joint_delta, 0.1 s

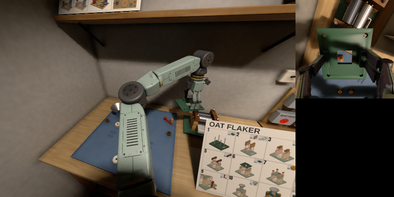R joints -16 109 77 78 74 106 13, 728 -243 205, 0 0 -100, -98 -18 0, 91. Torso joints 603. Base. Camera 245 1 551, 83 1 -56, 1 -100 0

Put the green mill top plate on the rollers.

R560505502460507506577490 B500500500
